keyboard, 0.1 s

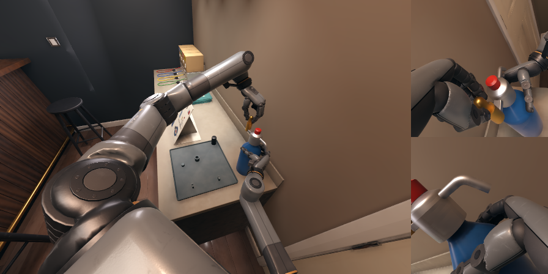R 236 514 443, -21 20 96, 98 -1 22, 80, tips 28 -7 124, 27 85 125, 6 94 125, -17 93 121. L 203 368 500, 2 100 -9, -83 6 55, 9, tips 17 -34 124, 25 -63 125, 6 -55 125, -14 -43 56. Base. Head 36 44. Camera 691, 0 70 72, 100 0 0

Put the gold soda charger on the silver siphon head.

R> x15 L> r2 w1 z3 thumb 0 2 0 index 0 -2 0 middle 0 -1 0
